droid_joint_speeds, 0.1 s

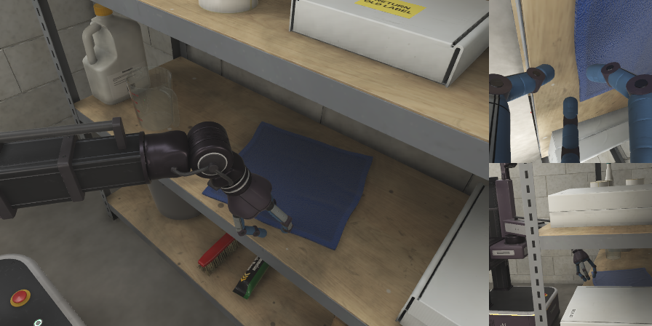R joints 36 80 80 0 -61 -12, 631 -423 564, 39 -28 -88, 82 -33 47, 39, tips 0 -28 147, 24 14 147, -24 14 147. Torso joints 300. Camera 223 -709 1176, 55 50 -67, 67 -74 1

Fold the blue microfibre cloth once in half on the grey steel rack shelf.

[0.06, 0.087, 0.086, 0.00, -0.11, 0.94, 0.72, 0.000, 0.000, 0.000, 0.000, 0.000, 0.000, 0.000, 0.000, 0.000, 0.001]
